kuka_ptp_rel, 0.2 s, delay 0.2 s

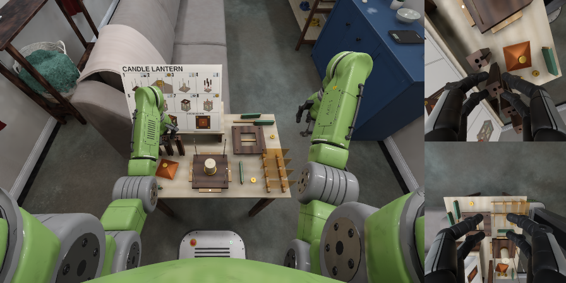R joints 20 -10 89 34 118 150 -82, 495 -347 1106, 0 0 -100, -100 -1 0, 40, tips 19 -28 147, 18 28 147, -18 28 147, -18 -28 147. L joints 1 0 46 58 132 131 101, 533 207 959, 0 0 -100, -87 50 1, 22, tips 18 19 147, 18 -19 147, -18 -19 147, -18 19 147. Torso joints 847. Base. Camera 101 -1 1678, 50 0 -87, 0 -100 0

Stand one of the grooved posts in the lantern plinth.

R: GRIP(40.0)
L: PTP_REL {A1 -0.03, A2 0.94, A3 -2.48, A4 -0.51, A5 1.86, A6 -3.18, A7 1.89}
